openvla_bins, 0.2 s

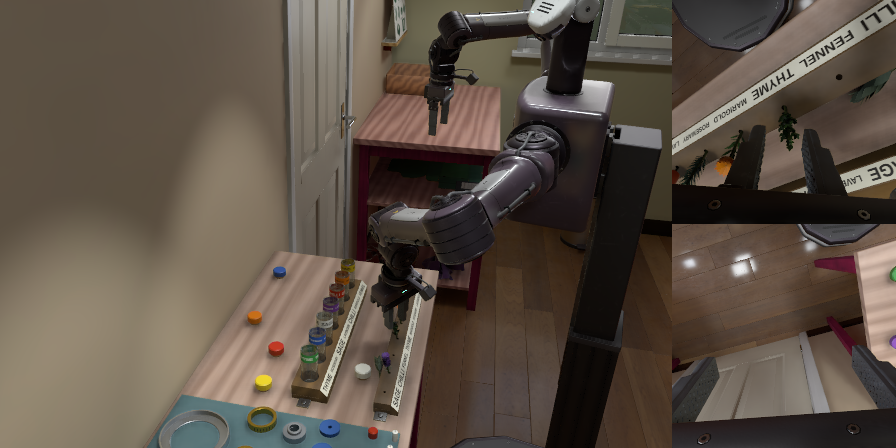R 293 -283 1805, -1 90 44, -41 40 -82, 110. L 135 216 1430, 3 78 62, -79 40 -46, 30. Base. Camera 912, 1 -90 -44

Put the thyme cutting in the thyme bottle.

128 128 128 128 128 128 255 128 128 129 128 128 128 69 128 128 128
